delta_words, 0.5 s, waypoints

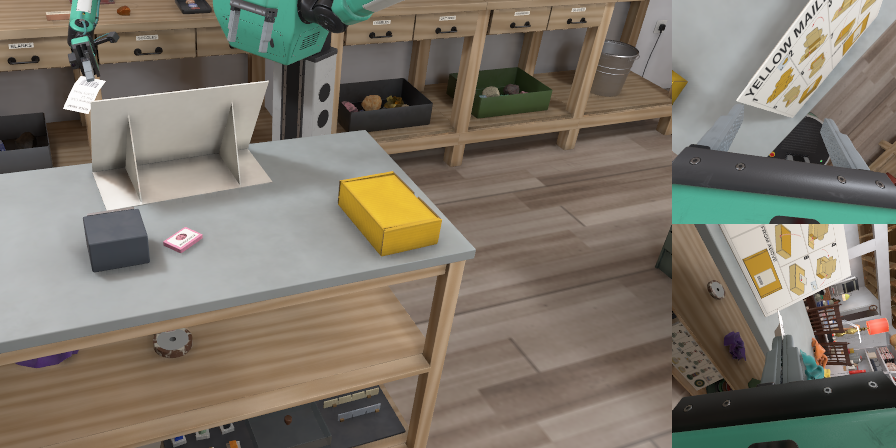R -618 814 1862, 36 26 -90, -8 -95 -30, 0. L -172 620 1699, -16 97 -21, -81 0 59, 90. Base. Camera 1823, 4 56 83, 100 -7 0

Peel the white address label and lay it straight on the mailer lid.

R left 1 down 1 near 2 tipaway 0 close 1 L left 1 down 1 near 2 tipaway 0 B462530451
